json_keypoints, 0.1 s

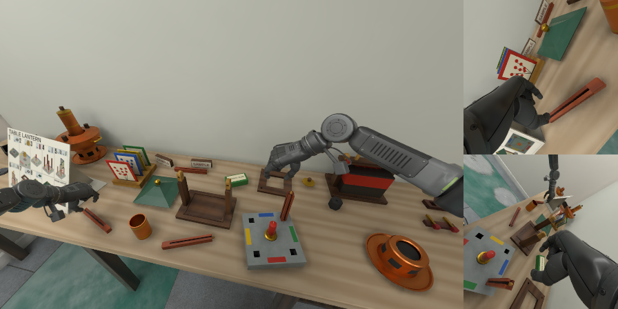R 507 -46 261, 18 9 -98, -16 98 6, 27, tips 14 18 124, 15 77 125, 6 44 74, -10 40 66, -21 39 60. L 395 665 77, 10 29 -95, -94 33 0, 21, tips 15 -22 124, 15 -72 125, 7 -44 74, -10 -40 66, -21 -39 59. Base. Camera 82 17 659, 78 16 -61, 20 -98 0
{"right": {"points": [484.9, -57.0, 378.7, 510.8, -69.3, 259.8, 503.0, -22.5, 262.7], "thumb": [14.5, 17.6, 124.1], "index": [14.9, 76.6, 125.3], "middle": [5.9, 43.5, 73.7], "ring": [-9.6, 40.2, 65.9], "little": [-21.1, 38.8, 59.6]}, "left": {"points": [383.7, 629.8, 191.4, 375.9, 671.7, 77.4, 414.8, 658.1, 77.2], "thumb": [14.7, -21.5, 124.3], "index": [14.9, -72.0, 125.4], "middle": [6.6, -43.5, 73.9], "ring": [-9.6, -40.1, 65.8], "little": [-21.4, -39.3, 59.4]}, "base": [0.0, 0.0, 0.000]}

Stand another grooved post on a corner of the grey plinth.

{"right": {"points": [483.8, -52.5, 379.4, 509.8, -65.4, 260.6, 502.0, -18.5, 263.3], "thumb": [14.5, 17.7, 124.1], "index": [14.8, 76.3, 125.3], "middle": [5.9, 43.6, 73.9], "little": [-20.9, 38.7, 59.6]}, "left": {"points": [383.2, 634.5, 188.5, 375.4, 675.9, 74.2, 414.4, 662.3, 74.1], "thumb": [14.8, -21.9, 124.2], "index": [15.3, -72.0, 125.3], "middle": [6.6, -44.0, 73.2], "ring": [-9.7, -40.1, 65.6], "little": [-21.2, -39.3, 59.1]}, "base": [0.4, 31.1, 0.004]}
